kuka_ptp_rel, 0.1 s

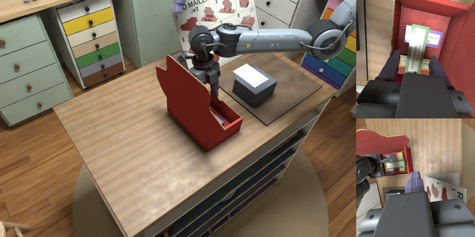R joints 75 62 -78 127 -68 -21 149, 465 -202 315, 41 25 -88, 6 -97 -25, 0. L joints 28 -6 -39 68 7 -103 121, 511 27 110, 0 24 -97, 100 1 0, 63. Torso joints 776. Base. Camera 972 489 787, -37 -51 -78, -81 59 0

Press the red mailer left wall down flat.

R: GRIP(0.2)
L: PTP_REL {A1 -0.76, A2 1.61, A3 -1.07, A4 2.38, A5 -1.43, A6 0.38, A7 -1.83}
L: GRIP(30.7)
